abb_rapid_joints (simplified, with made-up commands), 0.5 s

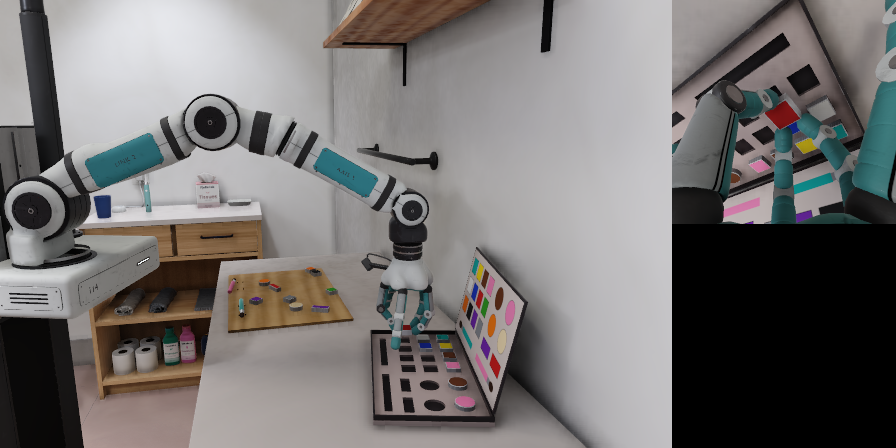R joints -10 59 61 1 60 4, 741 126 57, 0 1 -100, 99 11 0, 27, tips 0 -22 147, 103 -33 137, 13 17 147, -13 17 147, -106 -35 135. Torso joints 663. Base. Camera 717 -851 474, -12 97 -20, 99 12 -2
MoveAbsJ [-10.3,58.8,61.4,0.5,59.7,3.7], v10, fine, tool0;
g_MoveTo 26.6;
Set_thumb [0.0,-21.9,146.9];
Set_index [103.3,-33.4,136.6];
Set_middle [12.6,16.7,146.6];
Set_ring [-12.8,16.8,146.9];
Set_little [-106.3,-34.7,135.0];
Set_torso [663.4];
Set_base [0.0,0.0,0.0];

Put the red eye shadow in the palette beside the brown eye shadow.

MoveAbsJ [-5.9,67.7,47.0,0.0,64.9,2.2], v150, fine, tool0;
g_MoveTo 12.1;
Set_thumb [0.0,-18.1,145.2];
Set_index [103.9,-33.5,136.3];
Set_middle [11.9,13.9,145.4];
Set_ring [-12.0,14.1,145.9];
Set_little [-107.6,-34.9,133.8];
